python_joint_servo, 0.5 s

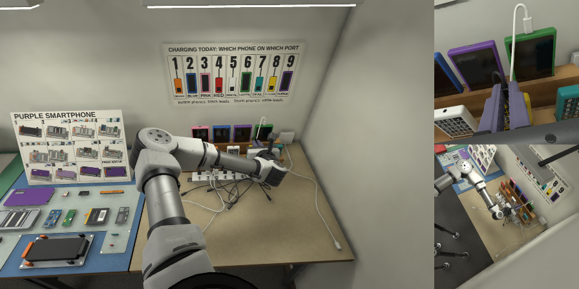R joints -25 90 118 108 -7 -79 -115, 846 -189 150, 94 2 -33, 2 -100 1, 8. Torso joints 688. Base. Head -3 44. Camera 249 -3 724, 72 -3 -69, -5 -100 0
arm.servo_j([-0.433, 1.567, 2.065, 1.890, -0.115, -1.373, -2.009])
arm.gripper.move(0.008)
torso.move(0.688)
base.move(0.000, 0.000, 0.000)
head.move(-0.047, 0.767)

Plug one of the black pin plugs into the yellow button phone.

arm.servo_j([-0.439, 1.569, 2.053, 1.895, -0.139, -1.364, -1.992])
arm.gripper.move(0.000)
